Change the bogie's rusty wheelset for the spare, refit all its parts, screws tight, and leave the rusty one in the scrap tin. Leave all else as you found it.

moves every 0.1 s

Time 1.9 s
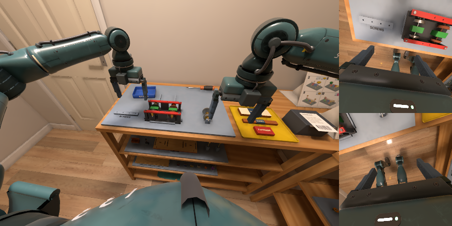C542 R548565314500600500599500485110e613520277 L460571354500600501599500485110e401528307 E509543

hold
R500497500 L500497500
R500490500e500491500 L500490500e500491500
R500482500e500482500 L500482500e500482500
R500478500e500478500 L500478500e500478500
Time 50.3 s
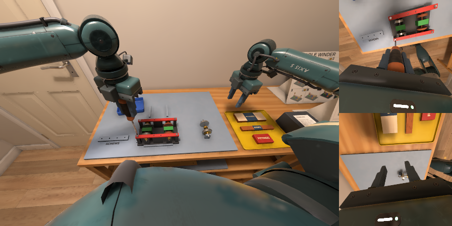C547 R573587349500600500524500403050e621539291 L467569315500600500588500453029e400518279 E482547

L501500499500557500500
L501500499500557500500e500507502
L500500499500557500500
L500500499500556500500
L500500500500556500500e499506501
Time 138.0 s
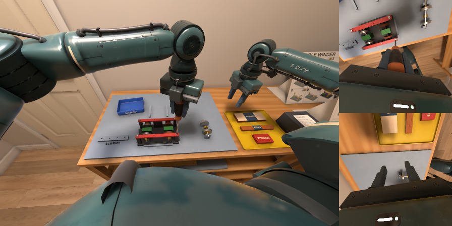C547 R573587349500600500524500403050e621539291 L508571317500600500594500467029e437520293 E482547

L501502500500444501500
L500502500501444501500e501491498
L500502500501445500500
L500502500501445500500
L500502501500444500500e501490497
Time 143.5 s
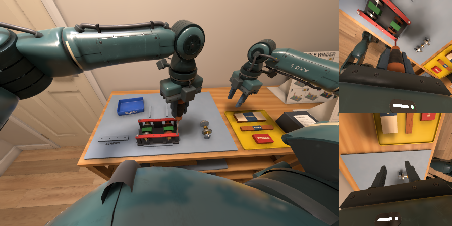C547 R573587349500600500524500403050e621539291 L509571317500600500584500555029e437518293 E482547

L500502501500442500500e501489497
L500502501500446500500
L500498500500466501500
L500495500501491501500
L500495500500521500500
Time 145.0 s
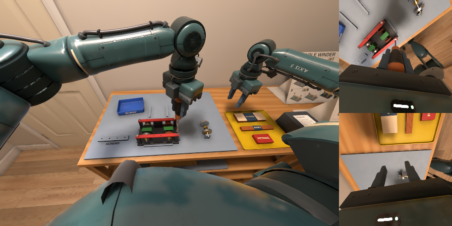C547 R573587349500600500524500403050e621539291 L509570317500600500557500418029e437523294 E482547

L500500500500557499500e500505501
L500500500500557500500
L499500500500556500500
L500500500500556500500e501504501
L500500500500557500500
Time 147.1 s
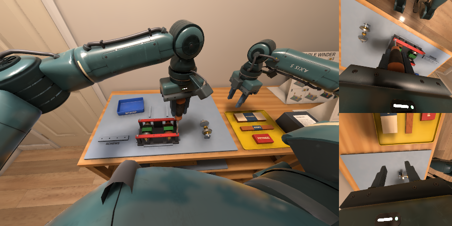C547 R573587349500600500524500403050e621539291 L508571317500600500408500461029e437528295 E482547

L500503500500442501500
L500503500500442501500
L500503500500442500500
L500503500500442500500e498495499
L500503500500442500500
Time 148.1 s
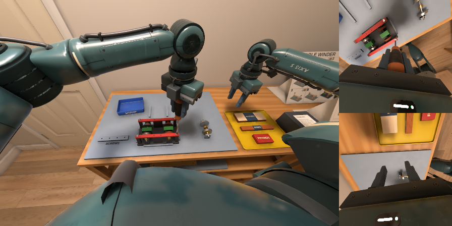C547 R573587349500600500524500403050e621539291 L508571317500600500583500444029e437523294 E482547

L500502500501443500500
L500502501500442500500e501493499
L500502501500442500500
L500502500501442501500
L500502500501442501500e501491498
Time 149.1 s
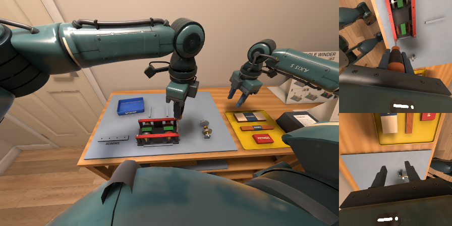C547 R573587349500600500524500403050e620539291 L508570317500600500538500592029e437517292 E482547

L500497500500545500500e501503501
L500500500500555500500
L500500500500556500500
L501500500500556500500e501507502
L500500500500557500500
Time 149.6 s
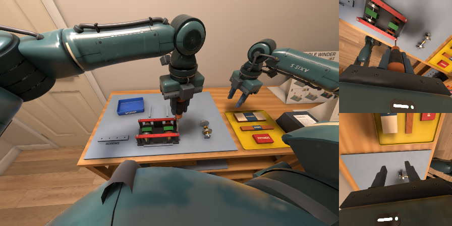C547 R573587349500600500524500403050e620539291 L509569317500600500598500522029e437520293 E482547

L500501499500557500500
L500501500500557500500e500505501
L500500500500557500500
L500499500500557500500
L500500500500556500500
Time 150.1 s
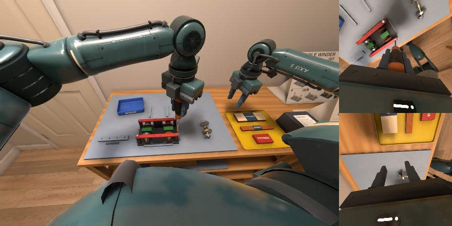C547 R573587349500600500524500403050e620539291 L508570317500600500565500424029e437524294 E482547

L500500500500556500500e502503501
L500500500500557500500
L500500500500557500500
L500500500500557500500
L500500500500557500500e499502500
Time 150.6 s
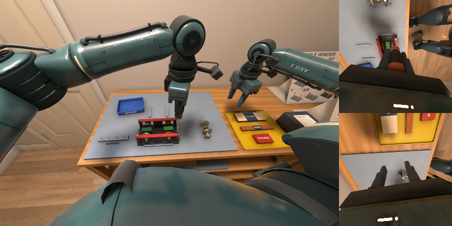C547 R573587349500600500524500403050e621539291 L509570317500600500465500406029e437527294 E482547

L500500500500557500500
L499500500500557500500
L500500500500556500500
L500500500500556500500e500501500
L500500500500557500500
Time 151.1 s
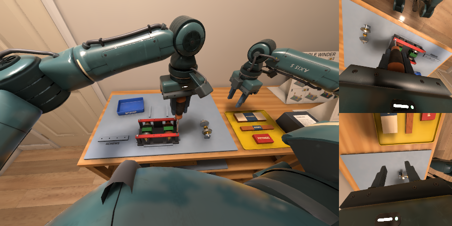C547 R573587349500600500524500403050e620539291 L509570317500600500401500485029e437528295 E482547

L500500501500553500500e500491499
L500504500499533500500
L500506500500512500500
L500505500
hold
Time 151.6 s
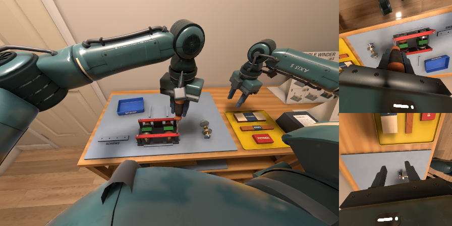C547 R573587349500600500524500403050e620539291 L509571317500600500407500536029e437527295 E482547

hold
L500502501500476500500e498497499
L500502501500452500500
L500502500500443500500
L500502500501442500500e498495499
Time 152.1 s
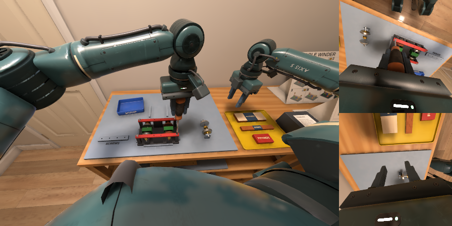C547 R573587349500600500524500403050e620539291 L508571317500600500404500471029e437526294 E482547

L500502500501442500500
L500503500500442500500
L501503501500442501500e501494499
L501503501500442501500
L500503500501442500500
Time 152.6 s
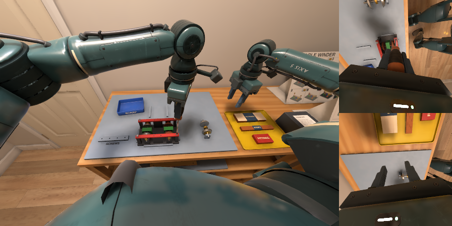C547 R573587349500600500524500403050e620539291 L508571317500600500480500402029e437523294 E482547

L500503500501442500500e498493498
L500503501500442500500
L501503501500442500500
L501503500501442501500e501492498
L501503500501442501500
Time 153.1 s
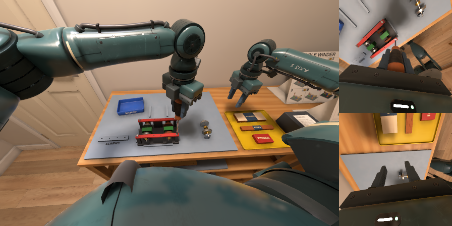C547 R573587349500600500524500403050e621539291 L509571317500600500576500435029e437519293 E482547

L500503501501442500500
L500503501501442500500e500490497
L500503501500442500500
L500503501501442500500
L500503500501442501500e502490497
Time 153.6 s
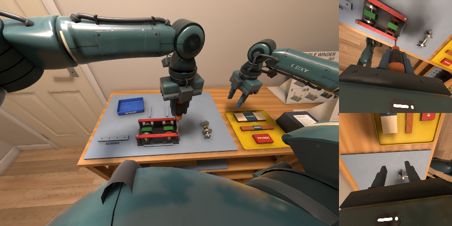C547 R573587349500600500524500403050e620539291 L508571317500600500593500536029e437514292 E482547

L500503501501442501500
L500503501500442501500e503488496
L500502501500446500500
L500498500501466500500
L501495500501491500500
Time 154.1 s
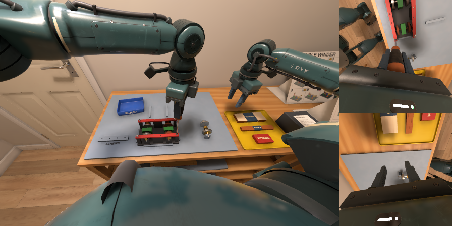C547 R573588349500600500524500403050e620539291 L508571317500600500537500593029e438508290 E482547

L500494500500521500500
L500497500500545500500e499508503
L500500500500554500500
L500501500500556500500e499509503
L500500500500557500500
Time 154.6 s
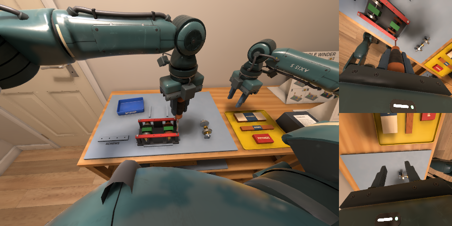C547 R573587349500600500524500403050e620539291 L508570317500600500595500532029e438512291 E482547

L500500500500557500500
L500500500500557500500
L500500500500557500500e499507502
L500500500500556500500
L500500499500556500500
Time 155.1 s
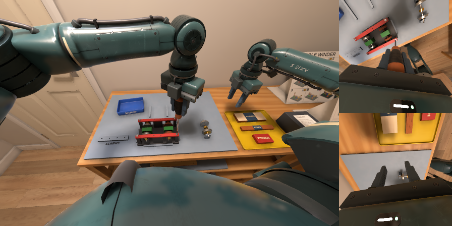C547 R573587349500600500524500403050e620539291 L508569317500600501574500433029e437517292 E482547

L500500500499557500500e500508502
L500500500499557500500
L500500500500557500500
L500501500500557500500e499506501
L500500500500557500500
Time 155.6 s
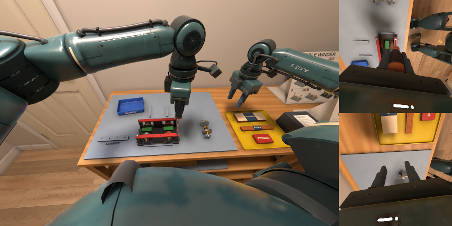C547 R573587349500600500524500403050e621539291 L508570317500600500476500403029e437522293 E482547

L500500500500556500500
L500500500500556499500e500505501
L500500500500557499500
L500500500500557500500
L500500500500557500500e501504501
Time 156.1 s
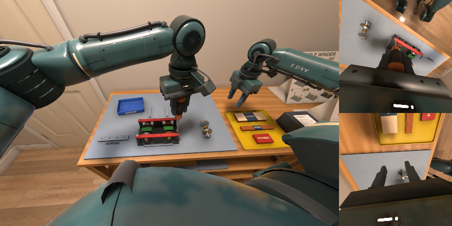C547 R573587349500600500524500403050e620539291 L509570317500600500403500475029e437525294 E482547

L500500500500557500500
L500500500500553500500
L500504500500533500500
L500507500
L500505500
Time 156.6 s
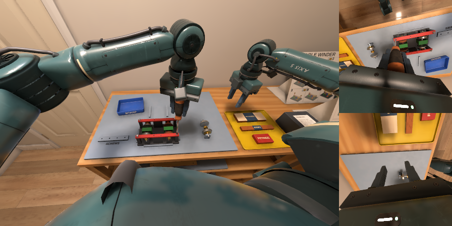C547 R573587349500600500524500403050e621539291 L509571317500600500406500535029e437528295 E482547

L500503501500500500500
hold
hold
L500503500500476500500e498495499
L500503500500452500500
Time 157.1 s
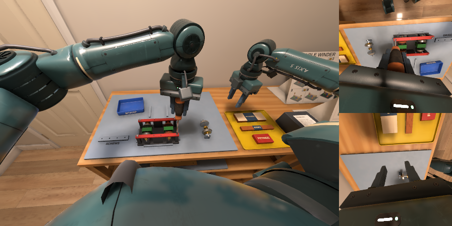C547 R573587349500600500524500403050e621539291 L508571317500600500401500512029e437527294 E482547

L500503500500443500500
L500503500500442500500
L500503500500442500500e499494499
L500503500500443501500
L501503500500442501500
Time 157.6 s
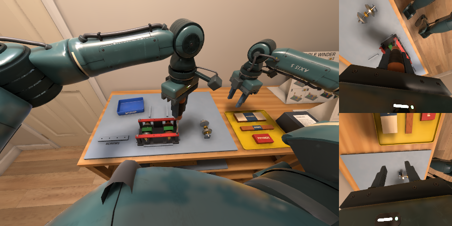C547 R573587349500600500524500403050e620539291 L508571317500600500441500419029e437524294 E482547

L501503500500442500500
L500503500501442500500
L500503500501442500500e500493499
L500503501500442500500
L500503501500442500500
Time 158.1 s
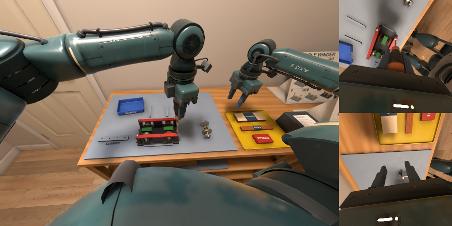C547 R573587349500600500524500403050e620539291 L508571317500600500543500410029e437521294 E482547

L501503501500442500500e500492498
L501503501501442500500
L501503500501442501500
L501503501501442500500
L500502501501442500500e500490497
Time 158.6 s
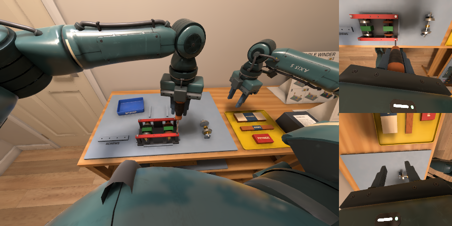C547 R573587349500600500524500403050e620539291 L509571317500600500600500494029e437518293 E482547

L500502501501442500500
L500502501501442500500
L500502501501442500500e501489497
L500502501501442500500
L500502501501446501500
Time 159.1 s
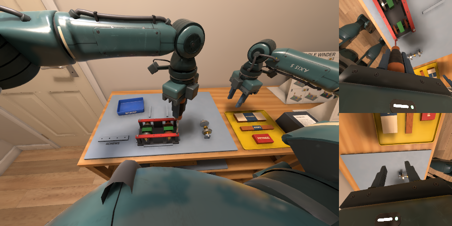C547 R573587349500600500524500403050e620539291 L509571317500600500553500585029e438512291 E482547

L500498501501466500500
L500494501500491500500
L500494501500521500500e500498499
L500498499500545500500e499504501
L500500499500555500500
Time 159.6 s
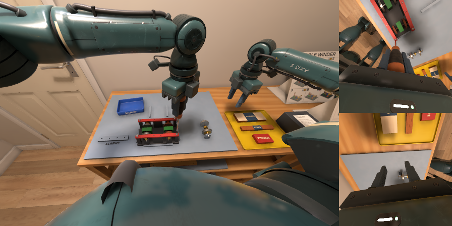C547 R573587349500600500524500403050e620539291 L508569317500600500573500568029e438511291 E482547

L500500500500556500500
L500500500500556500500e499509503
L500500500500557500500
L500500500500557500500
L500500500499557499500e499508502
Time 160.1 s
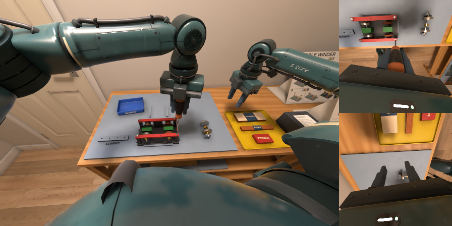C547 R573587349500600500524500403050e620539291 L509569317500600500595500469029e437517292 E482547

L500500500499557500500
L500500500500556500500
L500500500500556500500e500507502
L500500500500557500500
L500500500500557499500
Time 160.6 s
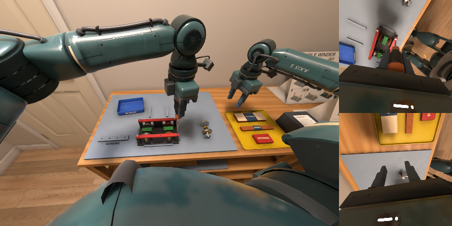C547 R573587349500600500524500403050e620539291 L509570317500600500518500402029e437521293 E482547

L500501500500557500500e500506501
L500500500500557500500
L500500500500556500500e501504501
L500500500500556500500
L500500500500557500500
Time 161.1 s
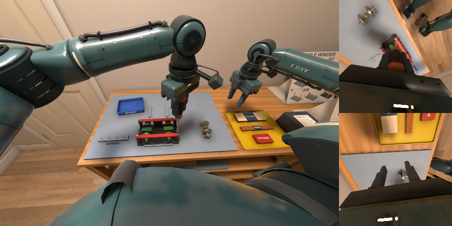C547 R573587349500600500524500403050e621539291 L508570317500600500423500437029e437525294 E482547

L500500500500557500500e499503500
L500500500500557500500
L500500500499557500500
L500500500499553500500
L500504501500533499500
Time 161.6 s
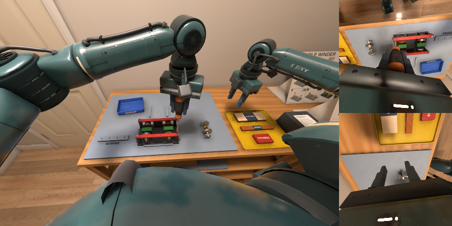C547 R573587349500600500524500403050e620539291 L508570317500600500405500531029e438527294 E482547

L500507500e497501500
hold
L500503500500500500500
hold
hold
L500503500500476500500
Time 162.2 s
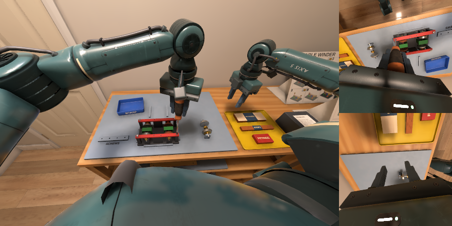C547 R573587349500600500524500403050e620539291 L508571317500600500407500536029e437527295 E482547

L500503500500452500500
L500503500500443500500
L500503500500442501500e500494499
L500503500500442501500
L500503500500442500500
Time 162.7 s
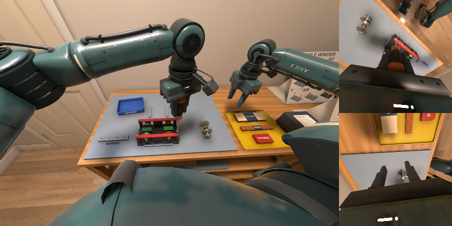C547 R573587349500600500524500403050e620539291 L508571317500600500419500442029e437525294 E482547

L500502500500442500500
L500502500500442500500e499494499
L501502500500443500500
L501502500501442500500
L501502500501442500500
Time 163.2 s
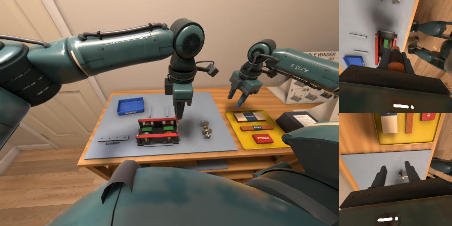C547 R573587349500600500524500403050e621539291 L508571317500600500512500401029e437523294 E482547

L501502501500442500500e501494499
L501502501500442500500
L501502501501442500500
L500502500501442500500e500491498
L500502501501442500500
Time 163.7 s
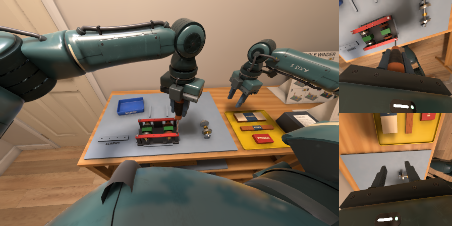C547 R573587349500600500524500403050e621539291 L508571317500600500593500463029e437519293 E482547

L500502501501442500500
L500502501501442500500e501491498
L500502501501442501500
L500502501501442501500
L500502501501443501500e501488496
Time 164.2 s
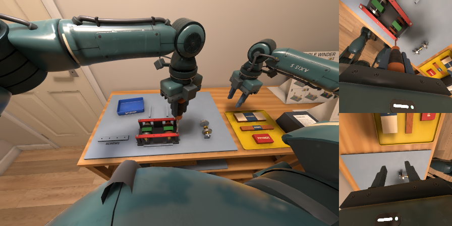C547 R573587349500600500524500403050e620539291 L509571317500600499577501564029e438515292 E482547

L500501501501446500500
L500498501501466500500
L500494500501491500500
L500494500501521500500
L500497500500545500500
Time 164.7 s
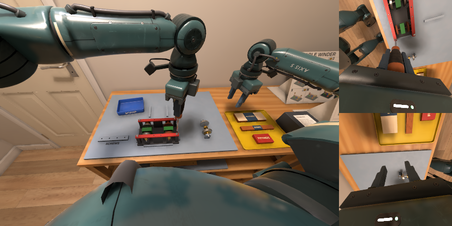C547 R573587349500600500524500403050e620539291 L508569317500600500549500587029e438512291 E482547

L500500500499555500500e500509503
L500500500500556500500
L500500500500557500500
L500500500500557500500
L500500500500557500500e500507502
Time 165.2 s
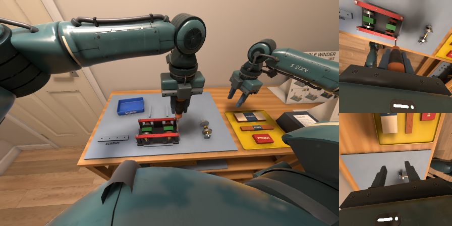C547 R573587349500600500524500403050e620539291 L508569317500600500600500501029e437518292 E482547

L500500500500557500500
L500500500499556500500
L500501500500556500500e501506502
L500500500500557500500
L500500500500557500500
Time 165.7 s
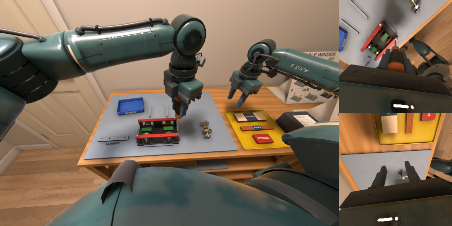C547 R573587349500600500524500403050e620539291 L508569317500600500549500413029e437521293 E482547

L500500500500557500500e500505501
L500500500500557500500
L500500500500557500500
L500500500499556500500
L500500500499556500500e500503500
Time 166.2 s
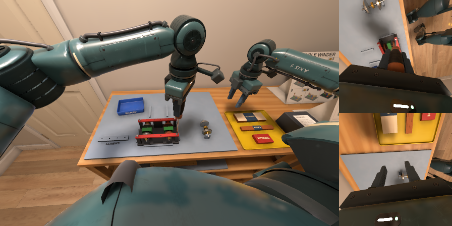C547 R573588349500600500524500403050e621539291 L509569317500600500447500415029e437525294 E482547

L500500500500557499500
L500500500500557499500
L499500500500557500500e501504501
L500500500500557500500
L500500500500553500500
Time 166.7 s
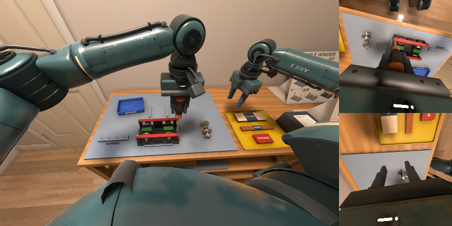C547 R573587349500600500524500403050e620539291 L508569317500600500400500507029e438527294 E482547

L500504500500532500500
L500507500500511500500
L500505500500502500500e500498500
hold
hold
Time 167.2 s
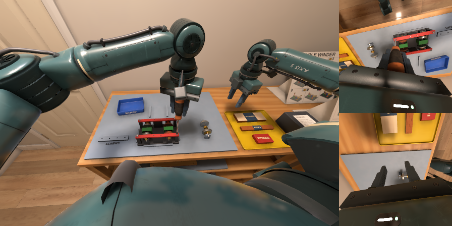C547 R573587349500600500524500403050e620539291 L509571317500600500407500536029e437528295 E482547

L500502501500476500500
L500502500500453500500
L500502500500445500500
L500502500500444500500e498495499
L500502500500443500500
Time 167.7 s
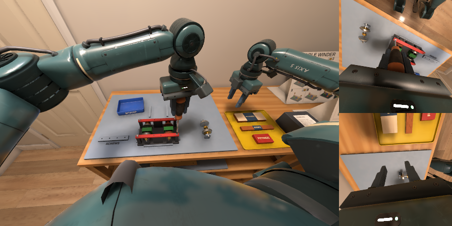C547 R573587349500600500524500403050e621539291 L508571317500600500407500462029e437527294 E482547

L500502500500443500500
L501502500500444500500
L501502500500444500500
L501502500501443500500e500493499
L501502500501443500500
